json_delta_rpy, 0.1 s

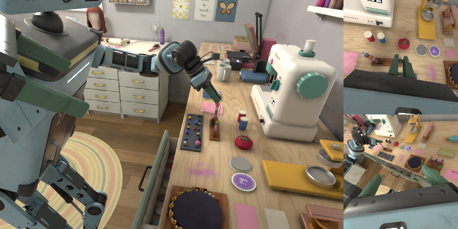R 268 -319 410, 62 48 -62, 49 -86 -17, 110. L 600 136 178, 64 -19 -74, -30 -95 -1, 12. Base. Camera 406 -601 529, 3 86 -50, 100 -1 4

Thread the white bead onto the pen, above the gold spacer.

{"left": {"position": {"x": 3.7, "y": -1.8, "z": 0.0}, "rotation": {"roll": 0.5, "pitch": -0.1, "yaw": -0.5}, "grip": 0.08}}
